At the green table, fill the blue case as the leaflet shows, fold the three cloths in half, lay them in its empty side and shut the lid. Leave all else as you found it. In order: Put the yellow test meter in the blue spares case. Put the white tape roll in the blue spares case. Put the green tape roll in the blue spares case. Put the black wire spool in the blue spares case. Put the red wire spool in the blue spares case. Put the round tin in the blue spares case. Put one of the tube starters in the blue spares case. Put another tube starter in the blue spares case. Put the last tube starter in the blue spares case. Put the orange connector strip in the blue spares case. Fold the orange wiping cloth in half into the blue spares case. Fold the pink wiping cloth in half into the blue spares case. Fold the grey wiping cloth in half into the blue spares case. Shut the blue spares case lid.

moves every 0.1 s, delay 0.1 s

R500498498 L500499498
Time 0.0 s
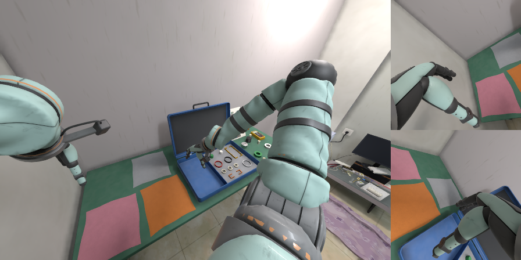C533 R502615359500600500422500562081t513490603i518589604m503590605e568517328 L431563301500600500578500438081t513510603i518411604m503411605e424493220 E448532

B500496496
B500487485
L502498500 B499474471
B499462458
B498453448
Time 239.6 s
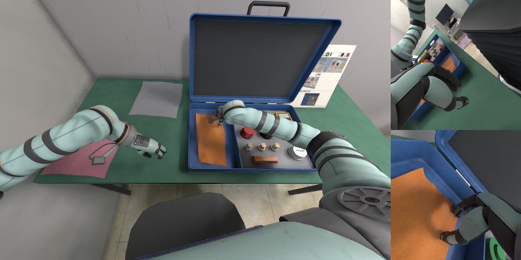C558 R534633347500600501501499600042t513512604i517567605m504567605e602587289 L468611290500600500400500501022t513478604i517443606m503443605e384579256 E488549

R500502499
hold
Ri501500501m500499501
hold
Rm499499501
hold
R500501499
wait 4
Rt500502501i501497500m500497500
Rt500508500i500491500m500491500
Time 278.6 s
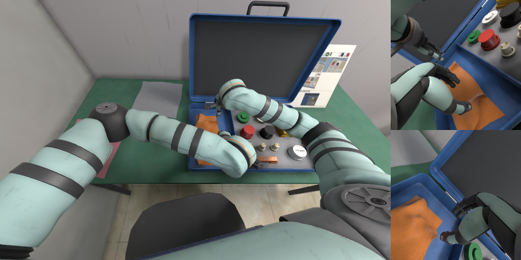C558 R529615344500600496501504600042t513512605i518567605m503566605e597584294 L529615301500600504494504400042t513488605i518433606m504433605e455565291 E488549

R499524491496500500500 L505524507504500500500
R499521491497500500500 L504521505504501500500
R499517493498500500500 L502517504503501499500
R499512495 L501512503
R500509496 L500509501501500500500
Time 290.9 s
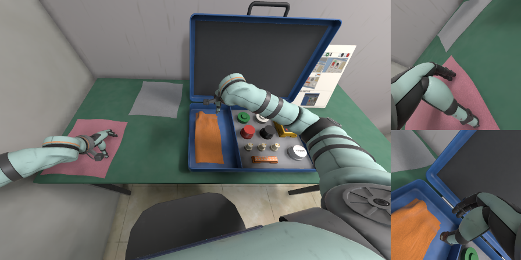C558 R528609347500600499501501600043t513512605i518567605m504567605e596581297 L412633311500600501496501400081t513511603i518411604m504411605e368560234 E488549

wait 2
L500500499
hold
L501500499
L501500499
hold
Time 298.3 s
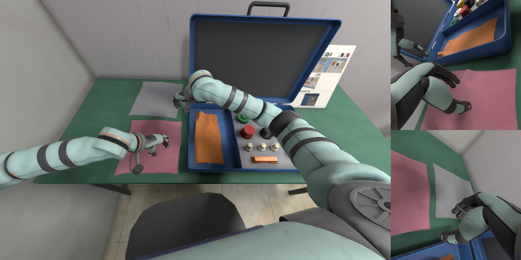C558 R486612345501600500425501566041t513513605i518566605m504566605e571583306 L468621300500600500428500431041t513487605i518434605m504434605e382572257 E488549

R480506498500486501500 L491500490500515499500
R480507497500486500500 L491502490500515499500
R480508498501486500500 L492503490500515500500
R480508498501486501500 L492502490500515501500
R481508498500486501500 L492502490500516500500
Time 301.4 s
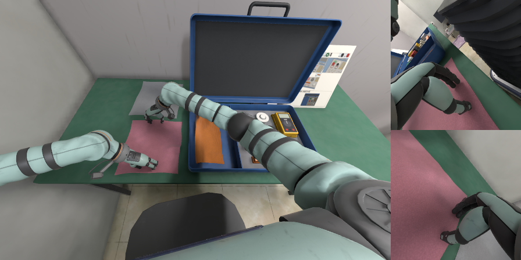C558 R457633343500600500400500501041t513513605i518566605m504566605e540585304 L455633287501600500400501500041t513487605i518434605m504434605e376567249 E488549

hold
R501499499 L501499499
R501500499 L501500499
R501501499
L501500499
R502500499
R502501499 L501500499
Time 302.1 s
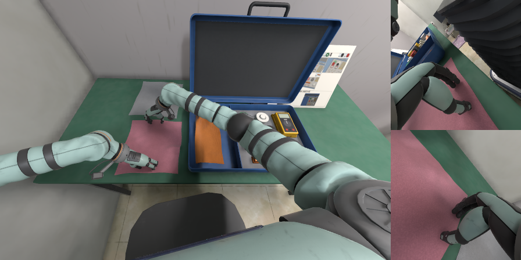C558 R456634343500600500400500501041t513513605i518566605m503566605e540585304 L455634287501600500400501500041t512487605i518434605m504434605e376567249 E488549

hold
R501501499 L501501500
Lt501500499
R501502499
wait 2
R502501499
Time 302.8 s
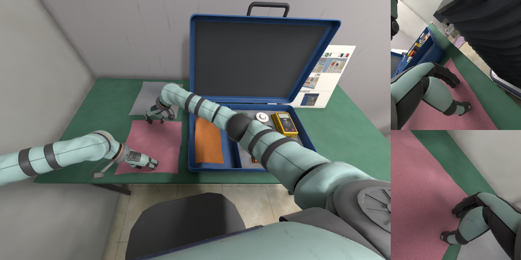C558 R456634344500600501400500501041t513513604i518566605m503566605e539585304 L455634287501600500400501500041t513488604i518434605m504434605e376568250 E488549

Li500499500
Lt500499501
Lm499499500
hold
Rt500499500
Lt500499500
Rt500505500i500494500m500494500 Lt500494500i500505500m500505500
R501502499t500511500i500489500m500489500 Lt500489500i500511500m501511500
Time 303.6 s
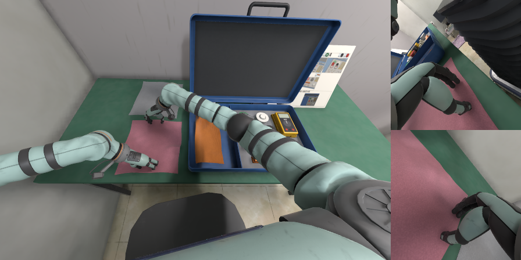C558 R456634344500600501400500501040t513513604i518565605m503566605e540585304 L455634287500600500400500500041t513488605i518434605m503434605e376567250 E488549

Rt500512500i500488500m500488500 Lt500488500i500512500m501512500
Rt500512500i500494500m500501500 Lt500496499i500502500m501500500
R503502500t500505500i500496500 Lt501486497i500505498m500501499
Rt500501499m500498499 Lt501479495i500509497m500504498
Rt501506498i500495499m500494499 Lt502478495i500510497
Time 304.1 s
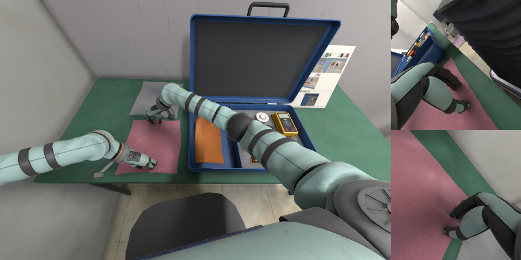C558 R456634344500600500400500501024t513523605i518555606m503564605e540585304 L455634287500600500400500500022t513479604i518446604m504443604e376567250 E488549

Rt501511496i500491497m500492498
Rt501515495i499489496m500492498 Lt501492498i500504500m500503500
L501500499
Lt500495499i499504499m500503500
R502501499t501504499i500495499m500498500 Lt500494499i499505499m500503500
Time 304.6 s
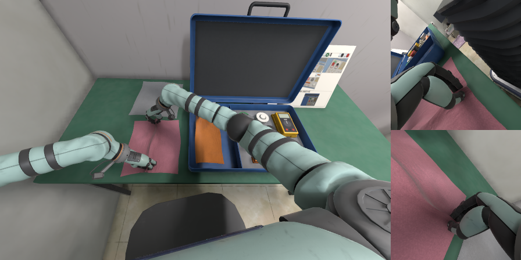C558 R457634343500600500400500501004t513535600i517547603m503555603e540586304 L455634287501600500400501500004t514467601i518452603m504448604e376568250 E488549

L500501500m500503500
Rm500497500 Lt500496499i500504499
R501502499t500505499i500494498m500497500 Lt500499500i500503500
Rt500504499 L501502500t499501501i500501500m500501500
Rt500503500i500496499 Lt499502501
Rt500501501i500497500m500500501 Lt499503501i500499500
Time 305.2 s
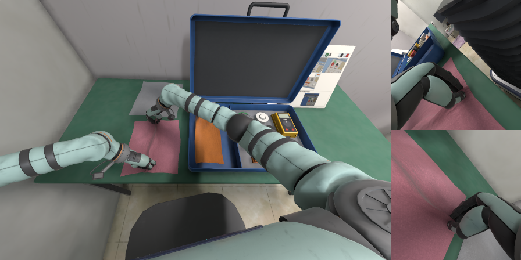C558 R456634344499600500400499501003t513533602i517546604m503552604e539586304 L455634287501600500400501500004t514468603i517452604m504450604e376568250 E488549

Rt500499501i500498500m500501501 Lt499503501i500499501m500499501
R502503499t500498501i500499500 L500501501t499504501
R502503499t500498501 Li500498501
R502502499t500497501i500500501 Lt499503501
Rt500496501i500501501 L500502500t499503501
Rm500502501
hold
Rt500497501
hold
Rt500497501
Ri501502501
hold
Rt500496501
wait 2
L500501501t499504501i500497501m500498501
L500500501500501501500t499507501i500494501m500495501
L501499501t499510501i500490501m500491501
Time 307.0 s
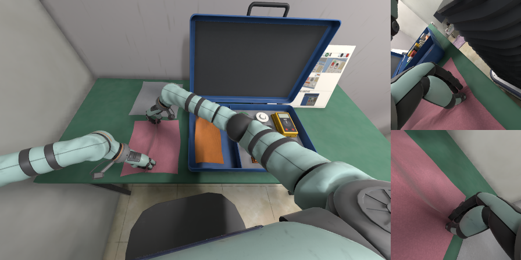C558 R456634344499600500400499501006t513531603i518546605m503553604e539585304 L455634287501600500400501501008t513471603i517451605m504450605e376568250 E488549

L502499500t500510501i500490501m500491501
Rt499497501 L503498500t500508500i500491500m499492500
R502502498 L503498500500500501500t500507500i501493500m499494500
L504499500t500503500
L504498500t500500501i500499500m501500500
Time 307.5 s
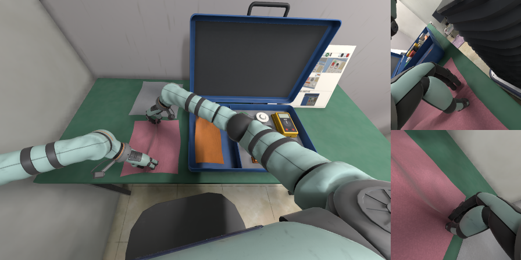C558 R456634344499600500400499501006t513531603i518546605m503553604e540585304 L456634287500600500400500501031t513482604i518439605m503439605e377568251 E488549

L504498499i500501500m500501500
L504499499t500495500m500501500
Lt500499500
L502498500
hold
hold
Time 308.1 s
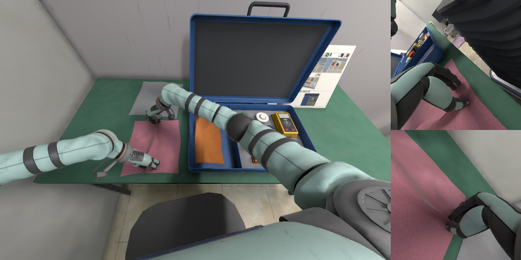C558 R456634344500600501400500501006t513531603i518546605m503553604e540585304 L458633287500600500400500501028t513481605i518440605m503440605e377568252 E488549

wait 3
L502500499
hold
L502500500
L501501500
hold
hold
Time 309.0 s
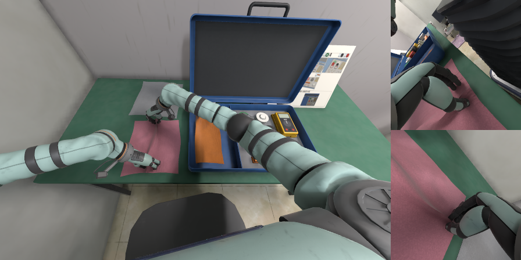C558 R456634344499600501400499501007t513531603i518546605m503553604e540586304 L458634287499600500400499501028t513482605i518441605m503440605e377568252 E488549

L501502499i500500501
hold
hold
L500501500t500499499
Li500499500
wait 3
Lt500499500i500502500m500502500
L500502499t500497501i500505500m500504500
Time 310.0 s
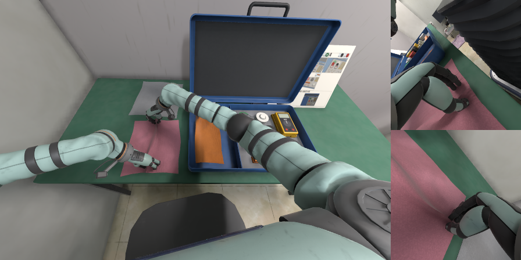C558 R456634344499600501400499501007t513531603i518546605m503553604e540585304 L458634287500600500400500501028t513481604i518441605m503440605e377568252 E488549

L499502499
L497501500t500496500i500505500m500505500
L496502500t500495500i500501500
L496502499t500494499i500507499m500501500
L496502499t501489497i499512497m500502499
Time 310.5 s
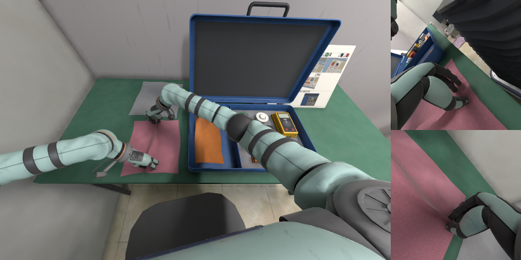C558 R456634344499600501400499501007t513530603i518547605m503553605e539586304 L457634287500600500400500501021t513476604i518439606m503446605e376568251 E488549

Lt501484495i499518495m500504498
L497502500i499516496
Lm500503499
L500500499t501496499m500503500
L501501499t500498499i500503499m500502500
Lt500499500i500502500
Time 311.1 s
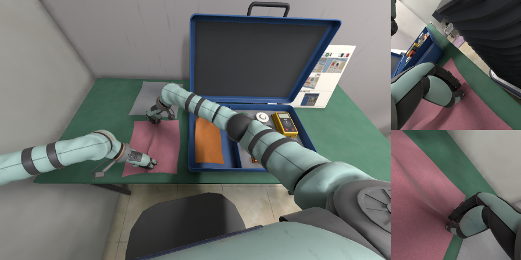C558 R456634344500600501400500501007t513530604i518547605m503553604e540586304 L456634287500600500400500501001t514465602i517453604m503450604e376568251 E488549

Lt500502501i500501501m500500501
Lt500503502i500499501
Lt500504502
hold
Lt500503501
L498502500t499507501i501494501m500496501
L497502500t499514502i501487502m500489502
L496502499t499518501i501483501m500486501
L496502499t500518501i500483501m500486501
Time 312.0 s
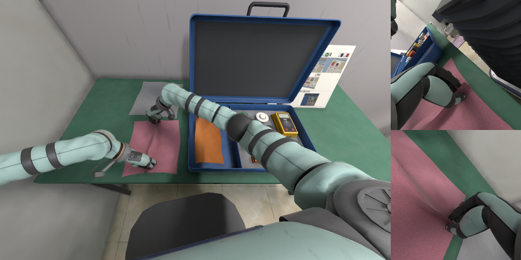C558 R456634344499600501400499501007t513530604i518547605m503553605e539586304 L455634288500600500400500501011t513472603i518449604m503446604e376567250 E488549

L497502499t500517501i500484501m500487501
L498502499t500515501i500486501m500489501
L498502499t500513501i500488501m500491501
L497502500t500511500
L498503500i500491501
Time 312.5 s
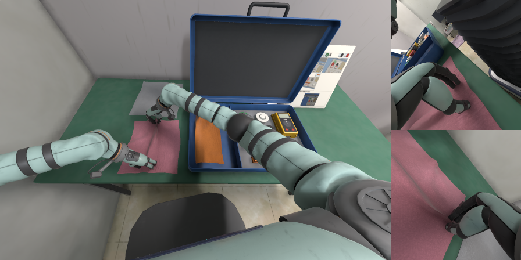C558 R456634344500600501400500501007t513530604i518547605m503553604e540586304 L453634288500600500400500501041t513487604i517435605m503433605e375567249 E488549

L498503499i500493500
L499502499t500495500i500499500m500499500
L501501500t501485499i500507499m500504500
Lt501478498i500511499m500506500
Lt501479497i500512499m500507500
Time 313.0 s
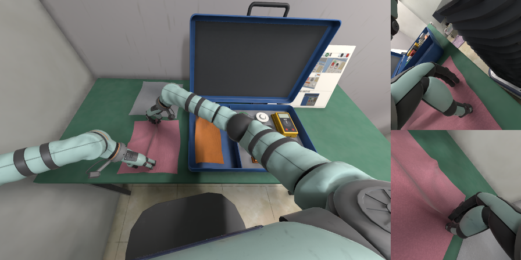C558 R456634344500600500400500501007t513530604i518547605m503553604e540585304 L453634288500600500400500501041t513487604i518434605m503432605e375567249 E488549

L500501499m500506499
Lt500495499m500507499
Lt499515502i500492501m500502500
Li500490501m500501501
Li500489501
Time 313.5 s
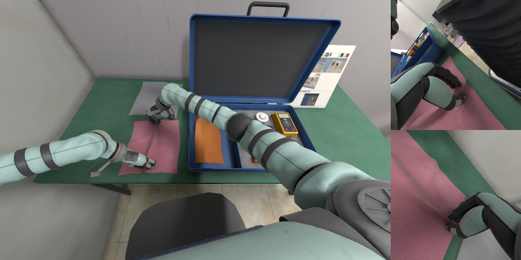C558 R456634344499600501400499501007t513530604i518547605m503553605e539585304 L452634287500600500400500501025t513477603i518442604m503435604e375567249 E488549

Lt500508501i500490501m500500501
Lt500506501i500492501
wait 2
Li501495500
Lt501500500i500501500m500501500
L501500499t501493499i500504499m500502499
L501498499t501487498i500509499m500504499
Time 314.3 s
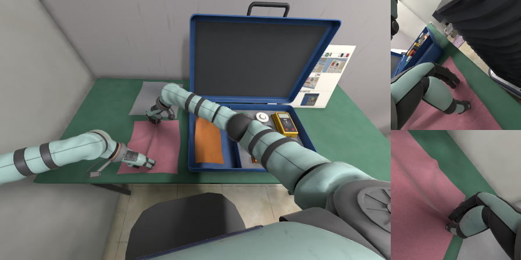C558 R456634344500600500400499501007t513530604i518547605m503553604e540585304 L453634287500600500400500501038t513485604i518434605m503436605e375566249 E488549

L501496499t501483496i500511498m500505499
L502494499t501486497i500510499m500506500
L504494499t499507502i500497501m500500501
L505496499
L504498499i500494501
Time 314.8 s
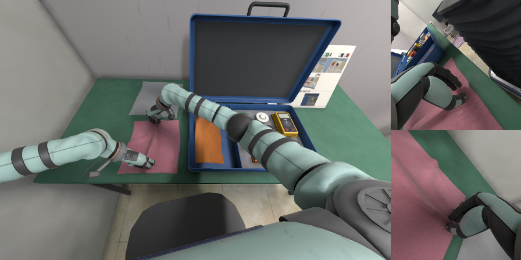C558 R456634344500600501400500501007t513530604i518547605m503553604e540585304 L454632287500600500400500501024t513477604i518441605m503440605e375566249 E488549

hold
Lt500502500
R501498499
hold
R501499499
hold
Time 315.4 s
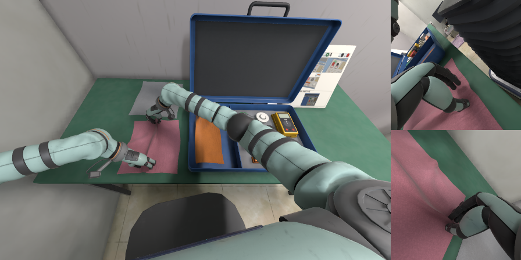C558 R456634343500600500400500501009t513529604i518547605m503554605e540585304 L454632287500600500400500501031t512482605i518439605m503439605e375566249 E488549

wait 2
L501500499
L501501499
hold
L501500499
hold
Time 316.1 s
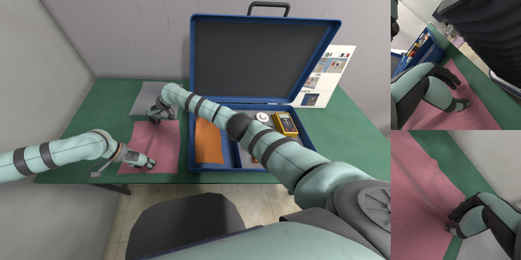C558 R456634343500600500400500501009t513529604i518547605m503554605e540585304 L454632287500600500400500501031t512482605i518439605m503439605e375566249 E488549

L501500500
L501500500
L501500499
L501500499
L501500499
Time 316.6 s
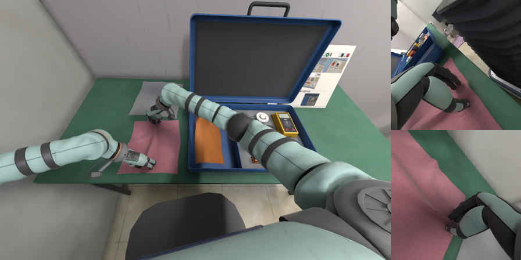C558 R456634343500600500400500501009t513529604i518547605m503554605e540585304 L454633287500600500400500501031t512482605i518439605m503439605e375566249 E488549

hold
hold
hold
L502497499
L502495499
L502495500
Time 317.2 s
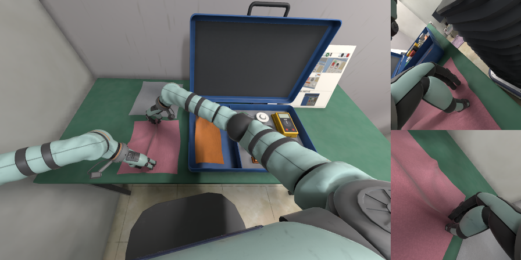C558 R456634343500600500400500501009t513529604i518547605m503554605e540585304 L454633287500600500400500501031t512482605i518439605m503439605e375566249 E488549

L503495500
L504495499
L506496499
L506498499
L506499499
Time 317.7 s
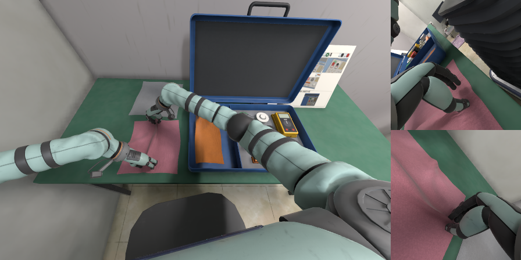C558 R456634343500600500400500501009t513529604i518547605m503554605e540585304 L456631287499600500400499501031t512482605i518439605m503439605e376566250 E488549

L505500499
L504501500
L503501500
L502501499
L501502499
